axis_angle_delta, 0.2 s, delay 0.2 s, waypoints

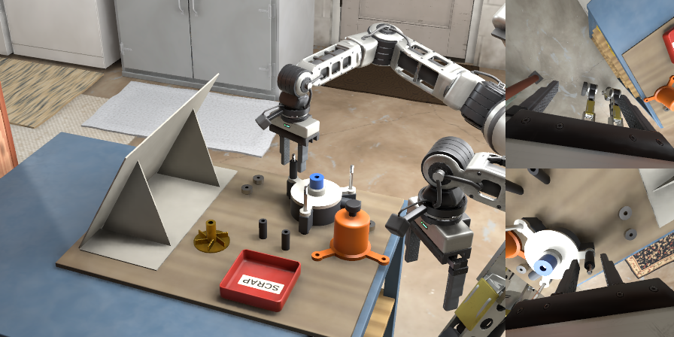R 441 -373 110, 0 0 -100, 47 -88 0, 40. L 434 212 233, 0 0 -100, 0 -100 0, 110. Base. Camera 949 947 963, -25 -81 -52, -95 30 -1

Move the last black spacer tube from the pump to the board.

right position: 0.0 0.0 -0.8; rotation: 0.25 -0.95 0.17 0.2
left position: -0.1 0.1 0.0
base: 0.0 0.0 0.0
